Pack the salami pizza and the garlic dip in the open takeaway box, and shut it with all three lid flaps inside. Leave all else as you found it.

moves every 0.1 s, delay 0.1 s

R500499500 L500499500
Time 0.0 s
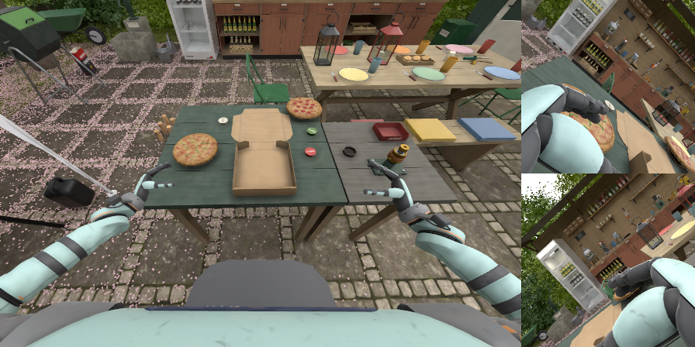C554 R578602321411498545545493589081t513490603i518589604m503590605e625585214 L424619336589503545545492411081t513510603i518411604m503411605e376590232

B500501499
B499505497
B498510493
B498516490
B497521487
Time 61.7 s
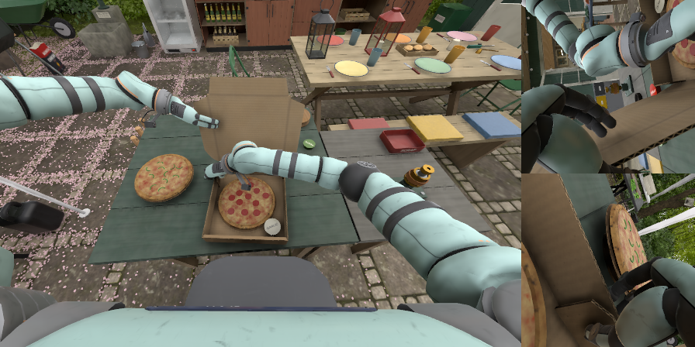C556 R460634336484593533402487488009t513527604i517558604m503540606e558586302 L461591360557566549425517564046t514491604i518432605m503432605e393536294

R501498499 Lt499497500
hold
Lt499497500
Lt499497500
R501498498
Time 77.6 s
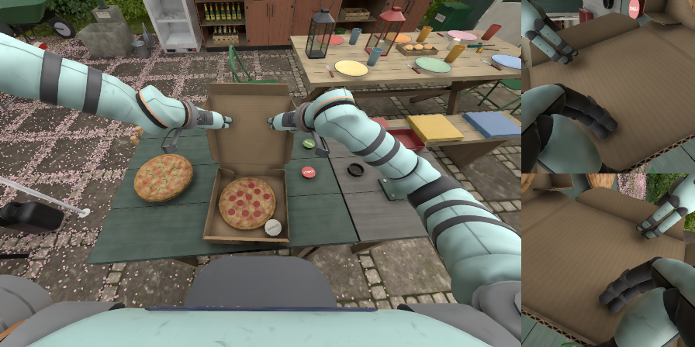C556 R517589352513573568401504515048t512506604i517566606m503566606e595585293 L467589354491573568401496490047t512494604i518434606m504434605e402508290

R497498473501474505500t502507501e517504485 L501497472501526495500t501493500
R500499468502472504500t502510501e519504482 L498499468502527496500t502490500
R503501465503471503500t502513500e518502482 L496501465503529497500t502488500
R504504464504470501500t502516500e516502482 L494503464504530498500t502486500
R505507463507469498500t502517500e513503484 L494507463507531502500t502484500
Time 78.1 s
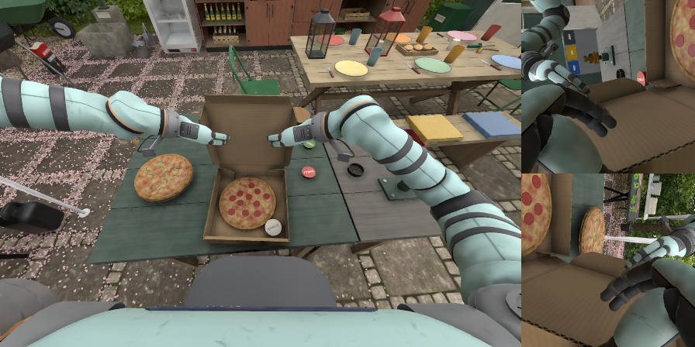C556 R516589337474570567406497466054t512502604i518568605m503568605e606586284 L468589339530570565408503539053t512497604i518432606m504432605e386521281

R505510464510469495500t502518499 L494510463511531505500t502483500
R505512468512470494500t501518499 L493512468513531505500t501482500
R506512474512471494500t500518499 L493512474512529505500t500482499
R505511481510475494500t498516499 L494511481510525505500
R504508487507481496500t496514498 L497508487507519504500t497486498
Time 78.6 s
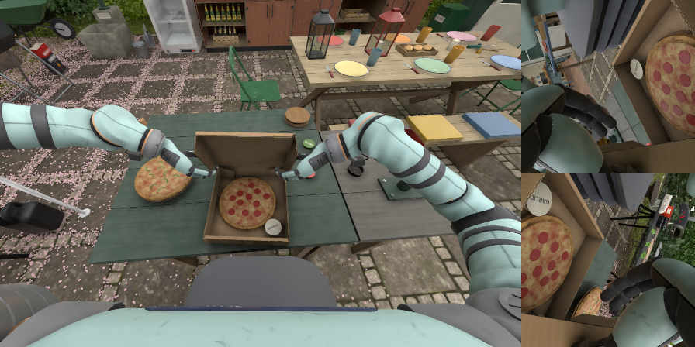C556 R519594319445561557438516423046t517510604i518568605m503568605e612586277 L464594321558562553442484580045t516490605i518432606m504432605e379526275

R501505493503489498500t494512498 L500505492503511502500
R499502497501495499500 L502502497501505501500t494490499
Rt492508499 Lt493491499
Rt491506499 Lt492492499
R497499499t490506499 Lt491493499
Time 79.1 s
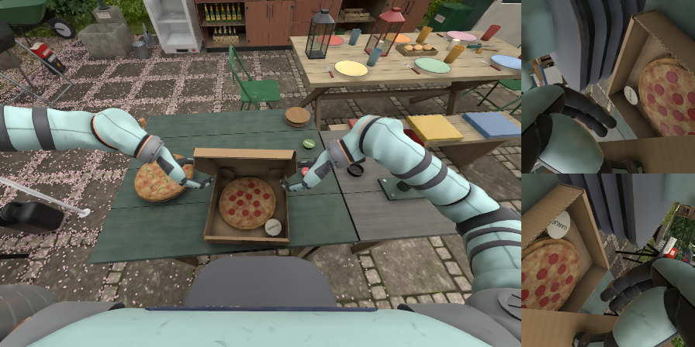C556 R520596315439560551453524415040t518515604i518568605m503568605e613586276 L462596317564560547458476587041t518485604i518432606m504432605e379526275

R496500498500498500500t489505499 L504500498500502500500t490494499
R496501497t488505499 L505501496501503500500t489494499
R496502495501497499500t488505499 L506503494501503501500
R496504493502495498500t488506499 L505504493501504502500t489492499e505497507
R497507490503493497500t488507499 L504507490503507503500t489491498
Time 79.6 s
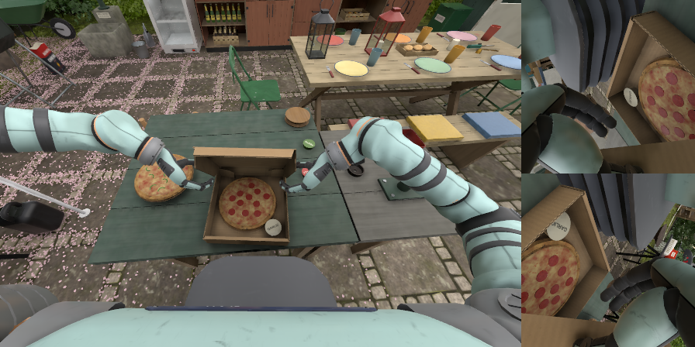C556 R520597314439560551454525415044t515511605i518568605m503568605e613586276 L463597316564560547459475588045t515490605i518432606m504432605e379526275

R498511486504490495500t488508498 L502512486505511504500
R500517483507485493500 L500517483507515507500
R501521482509482491500 L499521481509518509500t491489498
R503523482509480490500 L498524482510520510500
R504524484510478489500e494504504 L497524485511522511500
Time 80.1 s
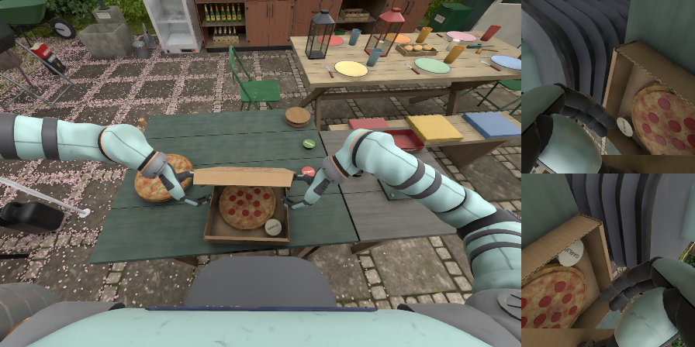C556 R520605306436562545475539411044t513512604i518568605m503568605e613586275 L462605308567562541480462590044t512489604i518432606m504432605e381526277

R504524487511478489500t490504499 L497524487512522511500
R503523489510479489500t490501499 L497523489511521510500t492496499
R503522491510481489500t491499499 L497521492510519510500t492500500e515500519
R502519493509483491500t492496500 L497519494509517509500t493503500e515502518
R502515496507486493500t494494500 L498516495508514507500t494506500e511506514
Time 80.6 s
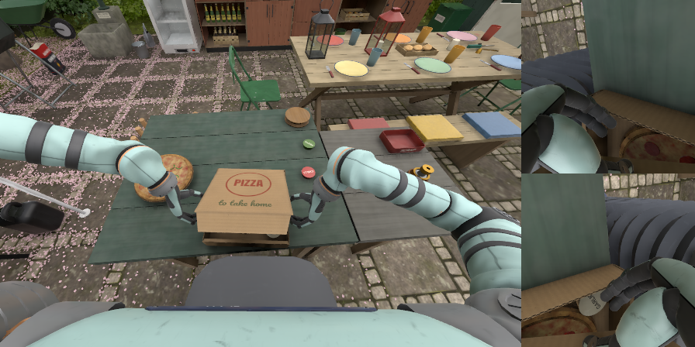C556 R523618300434567534516556419037t510519603i518568605m503568605e611588276 L459618302568567529520444580035t511479603i518432606m504432605e387525285

R501511497505490494500t494492500 L500511497506510506500t495508500e506506510
R499506498t495491500 L501505498t495509501
Rt496490501 L501501499501502501500t496511501
R498500499500499499500t497489501 Lt496512501
Rt497488500 Lt496513500
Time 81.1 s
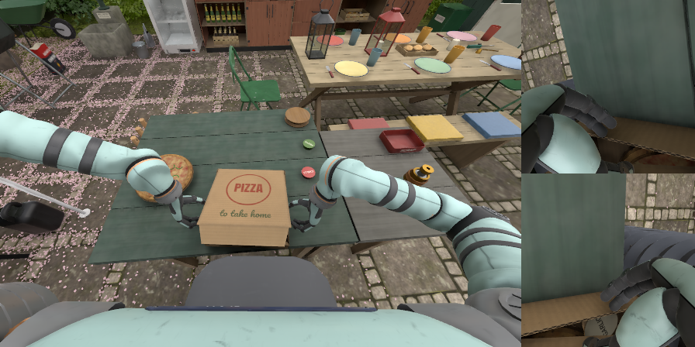C556 R524624298435570530531561427039t510517604i518568605m503568605e610589277 L457624300567570525536440571037t511482604i518432606m504432605e389527289

Rt497489500 Lt496513500
Rt496489500 Lt495512500
Lt495511499
Rt495492499 Lt494510499
Lt494509499
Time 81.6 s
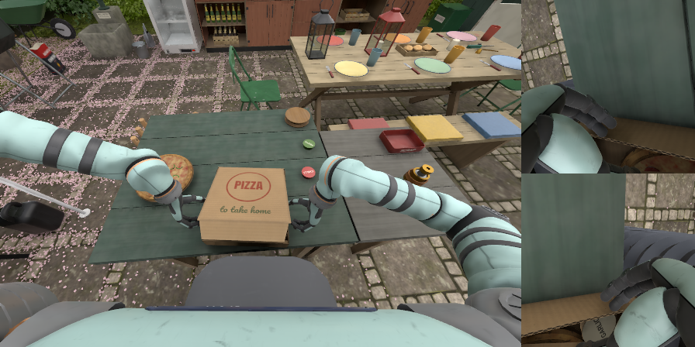C556 R524624298435570530531561427047t513509605i518568605m503568605e610589277 L457624301567570525536440571045t514490605i518432606m504432605e389527289

hold
Rt494495499
R500500500t494496500 L502499500t493507499
R502500500t494497500 L499499500t493506499
R505497499 L494496502
